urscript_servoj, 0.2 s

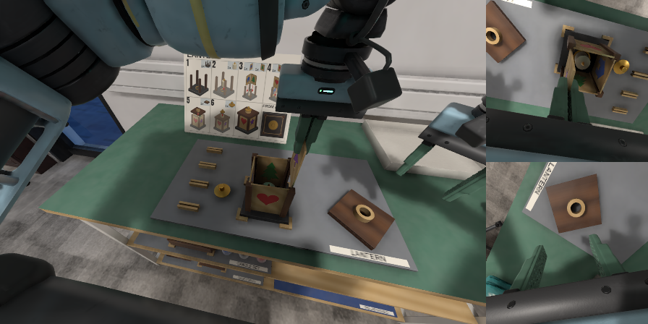R joints 145 58 -92 114 -72 101 -80, 454 -282 177, 0 0 -100, 68 73 0, 60. L joints 146 4 -85 85 -68 98 -98, 454 -51 224, 1 -1 -100, 1 100 -1, 2. Torso joints 310. Base. Head 10 46. Camera 223 14 411, 68 12 -73, 17 -99 0
servoj([2.5368, 1.0117, -1.6007, 1.9816, -1.2616, 1.7607, -1.3945]) # right
rq_move(116) # right
servoj([2.5531, 0.0749, -1.4865, 1.4762, -1.1904, 1.7050, -1.7111]) # left
rq_move(250) # left
set_torso([0.310])
set_base([0.000, 0.000, 0.0000])
set_head([0.1728, 0.8114])

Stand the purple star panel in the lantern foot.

servoj([2.5266, 0.0847, -1.5012, 1.5102, -1.2126, 1.6795, -1.6968]) # left
rq_move(255) # left
